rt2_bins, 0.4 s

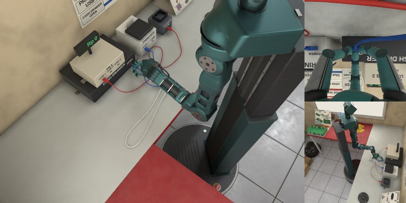R 346 -356 853, 62 -61 -50, 79 45 42, 6, tips 0 -15 152, 15 9 152, 1 -1 149. Base. Camera 306 487 1918, -2 -50 -87, -100 9 -3

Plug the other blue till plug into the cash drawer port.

0 131 125 127 127 126 129 255 128 127 129 129 128 129 127 128 129 128 128 128
